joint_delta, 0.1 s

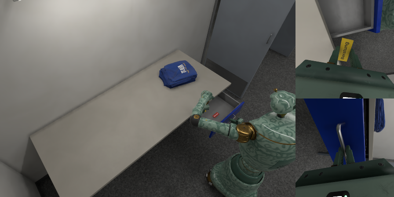R joints 50 25 -110 102 -18 -79 37, 414 -17 715, 83 37 -41, 37 18 91, 10. L joints 87 54 -85 102 115 -105 -11, 495 285 890, -1 0 -100, -100 3 1, 31. Torso joints 286. Base. Camera -384 996 2342, 62 -15 -77, -26 -96 -3

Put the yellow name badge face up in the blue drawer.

R499500499501500501501490 L511431479491495504627496
